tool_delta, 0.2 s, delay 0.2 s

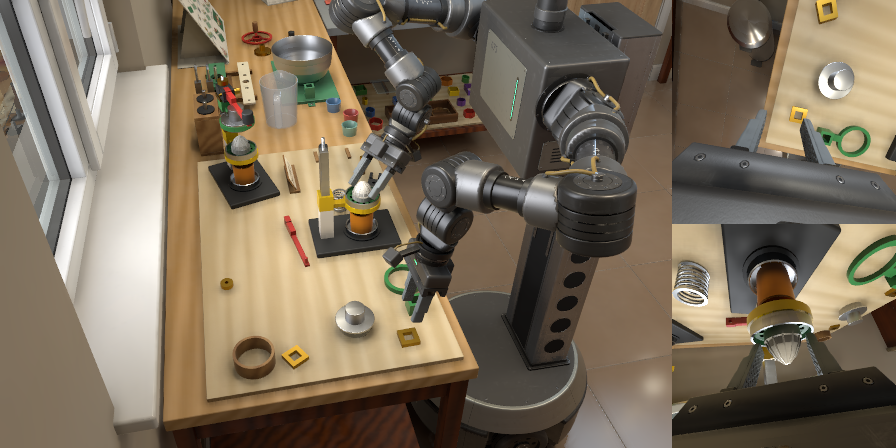R 51 891 1226, -55 69 -47, 65 1 -76, 60. L 130 882 834, -21 98 -7, -21 2 98, 48. Base. Camera 1046, -1 63 77, 100 2 0

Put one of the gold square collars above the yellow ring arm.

R490493469500501508501 L593532557516530476501 B500500500
